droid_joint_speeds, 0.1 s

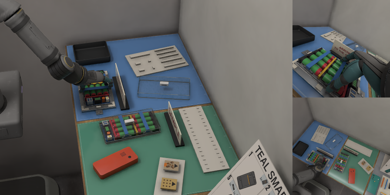R joints -19 10 -39 134 86 36 -89, 437 -2 35, 1 35 -94, 100 8 4, 81, tips 13 -9 104, 17 81 107, 4 88 105. Torso joints 472. Base. Camera 351 -1220 1043, 16 74 -66, 98 -21 1

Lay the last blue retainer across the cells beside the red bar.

[0.00, 0.00, 0.00, 0.00, 0.00, 0.00, 0.00, 0.00, -0.002, -0.014, -0.006, 0.000, 0.000, 0.000, 0.000, 0.020, 0.003, 0.000, 0.000, 0.000, 0.00]
